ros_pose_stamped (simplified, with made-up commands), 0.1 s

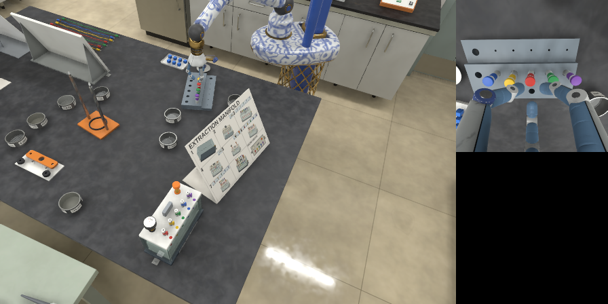R 584 303 925, 1 0 -100, 71 71 0, 28, tips 0 -22 146, 19 11 147, -19 11 146. Base. Camera 714 1601 1924, -15 -61 -78, -98 19 4
pose: {position: {x: 0.5839, y: 0.3027, z: 0.9252}, orientation: {x: 0.384, y: 0.923, z: 0.000, w: 0.004}}
gripper: {position: 0.0282}
thumb: {thumb_x: 0.0000, thumb_y: -0.0218, thumb_z: 0.1465}
index: {index_x: 0.0189, index_y: 0.0112, index_z: 0.1467}
middle: {middle_x: -0.0194, middle_y: 0.0114, middle_z: 0.1463}
base: {forward: 0.0000, left: 0.0000, turn_left: 0.000}

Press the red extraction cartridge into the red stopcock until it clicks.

pose: {position: {x: 0.5820, y: 0.3020, z: 0.9134}, orientation: {x: 0.380, y: 0.925, z: -0.001, w: 0.004}}
gripper: {position: 0.0278}
thumb: {thumb_x: 0.0000, thumb_y: -0.0219, thumb_z: 0.1463}
index: {index_x: 0.0190, index_y: 0.0113, index_z: 0.1466}
middle: {middle_x: -0.0194, middle_y: 0.0115, middle_z: 0.1463}
